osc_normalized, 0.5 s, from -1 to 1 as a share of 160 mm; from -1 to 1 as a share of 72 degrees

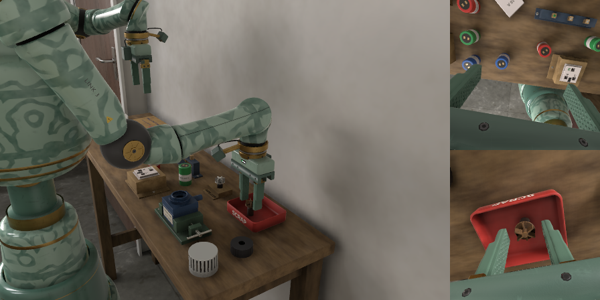R 466 -220 47, -1 0 -100, -8 100 0, 44. L 333 208 254, 1 0 -100, 0 -100 0, 110. Camera 47 -898 510, 42 82 -39, 89 -46 0

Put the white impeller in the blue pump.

[0.006, 0.004, 0.083, 0.000, 0.000, 0.000, 0.20, 0.000, 0.000, 0.000, 0.000, 0.000, 0.000, -1.00]
